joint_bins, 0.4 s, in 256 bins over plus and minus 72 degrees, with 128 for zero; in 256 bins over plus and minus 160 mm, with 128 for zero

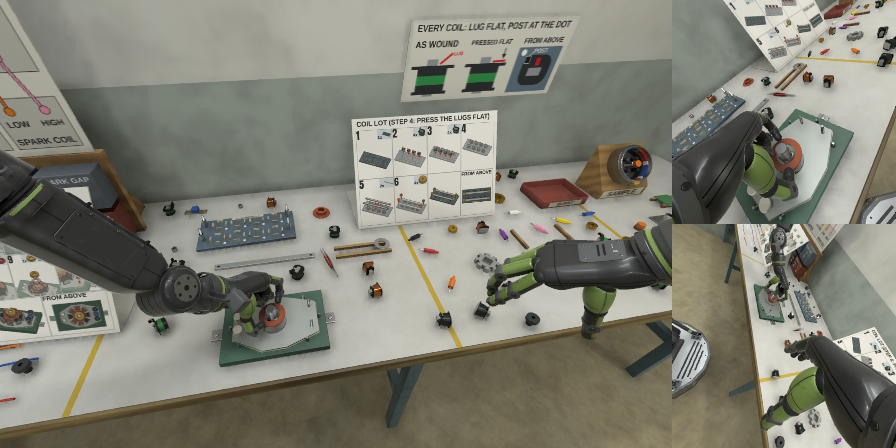R joints 64 80 -51 123 109 -69 -27, 363 -250 1015, 1 0 -100, 38 93 1, 96, tips 15 -12 123, 21 106 124, 4 106 125, -13 107 122, -28 104 102. L joints -58 146 12 122 155 23 -14, 422 168 849, -7 -30 -95, -96 28 -2, 29, tips 15 -17 110, 16 -77 110, 6 -45 65, -10 -43 57, -22 -41 52. Torso joints 405. Base. Head 6 41. Camera 106 7 1382, 75 7 -66, 10 -100 0

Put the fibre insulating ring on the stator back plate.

128 128 128 128 128 128 128 255 128 128 128 128 128 128 128 128 128 128 128 128 128 128 128 124 128 129 126 127 129 128 72 128 128 128 128 128 128 128 128 128 128 128 128 128 128 128 128 128 128 128 128 128
